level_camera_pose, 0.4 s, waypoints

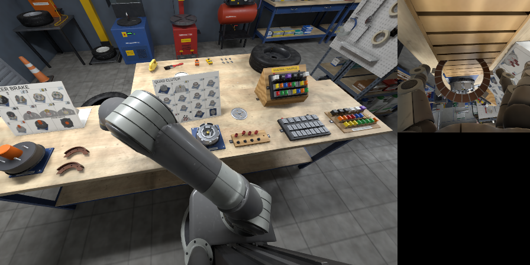R -213 661 425, 55 81 19, -16 -12 98, 150, tips 0 -88 176, 30 125 157, 0 85 178, -30 124 157. Camera 745, 0 82 58, 100 0 0
R447665356555581519484488598150t500500500i500500500m500500500r500500500

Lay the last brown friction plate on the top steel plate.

R447665356554582519484489598139t500508500m500492500
